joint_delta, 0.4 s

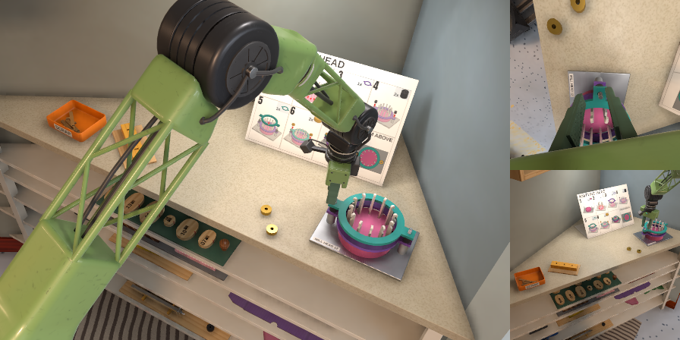R joints 6 44 91 0 45 54, 925 -86 108, 0 0 -100, 86 51 0, 34. Torso joints 618. Camera 142 -465 1004, 56 44 -70, 66 -75 5

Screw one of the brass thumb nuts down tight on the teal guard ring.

R488483541497477140500
